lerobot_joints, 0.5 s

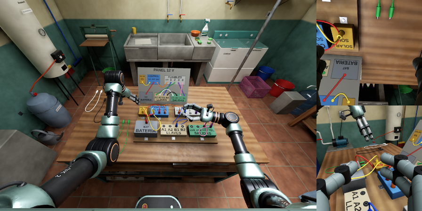R joints 13 20 80 107 -75 4, 558 -153 230, 31 95 -4, 95 -31 0, 32, tips 0 -25 146, 12 24 146, -12 24 146. L joints 38 -5 82 -5 -104 -90, 649 203 208, 28 0 -96, 1 100 0, 126, tips 0 75 145, 12 -73 147, -12 -74 146. Torso joints 837. Base. Head 0 48. Camera 136 3 746, 67 0 -75, 0 -100 0
{"right_j1.pos": 12.6, "right_j2.pos": 20.2, "right_j3.pos": 80.5, "right_j4.pos": 106.6, "right_j5.pos": -75.3, "right_j6.pos": 4.2, "right_grip.pos": 25, "right_thumb_x.pos": 0.0, "right_thumb_y.pos": -25.3, "right_thumb_z.pos": 145.6, "right_index_x.pos": 11.5, "right_index_y.pos": 24.2, "right_index_z.pos": 146.4, "right_middle_x.pos": -11.5, "right_middle_y.pos": 23.7, "right_middle_z.pos": 146.4, "left_j1.pos": 38.3, "left_j2.pos": -5.2, "left_j3.pos": 81.7, "left_j4.pos": -4.9, "left_j5.pos": -103.8, "left_j6.pos": -89.9, "left_grip.pos": 100, "left_thumb_x.pos": 0.0, "left_thumb_y.pos": 75.1, "left_thumb_z.pos": 145.3, "left_index_x.pos": 11.5, "left_index_y.pos": -73.5, "left_index_z.pos": 147.1, "left_middle_x.pos": -11.5, "left_middle_y.pos": -73.8, "left_middle_z.pos": 146.5, "t1.pos": 836.8, "forward.pos": 0.0, "left.pos": 0.0, "turn_left.pos": 0.0, "pan.pos": 0.0, "tilt.pos": 47.9}

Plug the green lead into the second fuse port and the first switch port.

{"right_j1.pos": 11.8, "right_j2.pos": 21.0, "right_j3.pos": 81.3, "right_j4.pos": 107.6, "right_j5.pos": -75.1, "right_j6.pos": 4.0, "right_grip.pos": 25, "right_thumb_x.pos": 0.0, "right_thumb_y.pos": -24.9, "right_thumb_z.pos": 145.6, "right_index_x.pos": 11.5, "right_index_y.pos": 23.8, "right_index_z.pos": 146.3, "right_middle_x.pos": -11.5, "right_middle_y.pos": 23.5, "right_middle_z.pos": 146.4, "left_j1.pos": 37.7, "left_j2.pos": -5.9, "left_j3.pos": 83.3, "left_j4.pos": -5.7, "left_j5.pos": -104.5, "left_j6.pos": -90.1, "left_grip.pos": 100, "left_thumb_x.pos": 0.0, "left_thumb_y.pos": 75.4, "left_thumb_z.pos": 145.9, "left_index_x.pos": 11.5, "left_index_y.pos": -73.8, "left_index_z.pos": 147.0, "left_middle_x.pos": -11.5, "left_middle_y.pos": -73.6, "left_middle_z.pos": 146.1, "t1.pos": 836.8, "forward.pos": 47.2, "left.pos": 63.6, "turn_left.pos": -0.3, "pan.pos": 0.0, "tilt.pos": 47.9}
